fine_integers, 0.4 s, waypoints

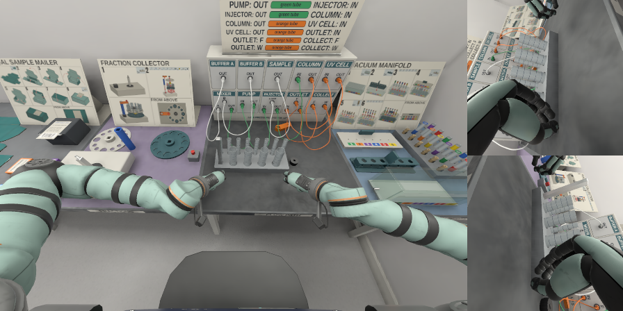R 391 -203 901, 44 -13 -89, 61 77 19, 6, tips 13 30 103, 18 47 104, 3 49 105. L 396 62 901, 45 12 -89, -58 79 -19, 3, tips 14 -32 103, 17 -47 103, 3 -49 104. Base. Head 0 46. Camera 122 -1 1392, 62 0 -78, 0 -100 0
39050,-20307,90138,9299,24924,450,562,1330,2984,10316,1772,4682,10414,327,4931,10450,39602,6227,90057,-8870,25083,-513,340,1351,-3180,10259,1729,-4679,10340,323,-4882,10392,0,0,0,11,8017

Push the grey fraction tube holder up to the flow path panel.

39776,-18381,88895,6553,23725,-1002,1173,1239,2635,10437,1752,5122,10561,349,5159,10526,40196,4293,88933,-6057,23828,899,1200,1239,-2632,10486,1794,-5155,10533,321,-5176,10540,-1,-23,-1,13,8016
